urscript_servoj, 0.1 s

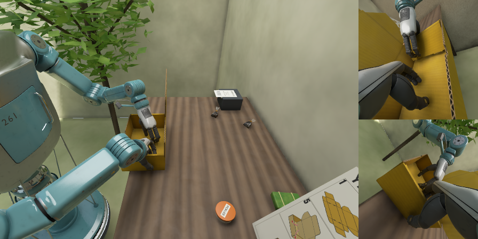R joints 65 26 -65 85 77 -54 -55, 558 -29 37, 32 8 -94, -8 100 6, 45, tips 15 19 124, 21 78 125, 4 80 125. L joints 36 18 -24 100 41 -80 -19, 529 118 17, 1 0 -100, -65 76 -1, 43, tips 14 -18 124, 21 -74 125, 4 -77 125. Torso joints 245. Base. Camera 662 -465 562, 0 80 -60, 100 1 1
servoj([1.1418, 0.4506, -1.1262, 1.4811, 1.3439, -0.9413, -0.9616]) # right
rq_move(137) # right
set_thumb([0.015, 0.019, 0.124]) # right
set_index([0.021, 0.078, 0.125]) # right
set_middle([0.004, 0.080, 0.125]) # right
servoj([0.6370, 0.3134, -0.4208, 1.7412, 0.7183, -1.3986, -0.3325]) # left
rq_move(141) # left
set_thumb([0.014, -0.018, 0.124]) # left
set_index([0.021, -0.074, 0.125]) # left
set_middle([0.004, -0.077, 0.125]) # left
set_torso([0.245])
set_base([0.000, 0.000, 0.0000])

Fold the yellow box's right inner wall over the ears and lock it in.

servoj([1.1434, 0.4514, -1.1376, 1.4850, 1.3109, -0.9413, -0.9393]) # right
rq_move(155) # right
set_thumb([0.016, 0.023, 0.124]) # right
set_index([0.021, 0.074, 0.125]) # right
set_middle([0.004, 0.079, 0.124]) # right
servoj([0.6244, 0.3139, -0.4255, 1.7267, 0.7143, -1.3846, -0.3433]) # left
rq_move(137) # left
set_thumb([0.015, -0.017, 0.125]) # left
set_index([0.021, -0.076, 0.125]) # left
set_base([0.000, 0.000, -0.0002])
